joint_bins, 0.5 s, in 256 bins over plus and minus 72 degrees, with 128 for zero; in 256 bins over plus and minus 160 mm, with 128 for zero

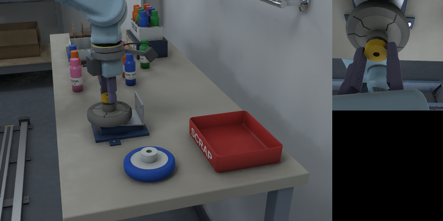R joints 28 14 29 107 -28 71 149, 484 -30 93, 0 0 -100, 26 -96 0, 30. Torso joints 373. Camera 387 -813 435, 24 87 -43, 96 -27 0

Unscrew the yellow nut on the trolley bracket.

131 130 133 126 126 129 91 0 128
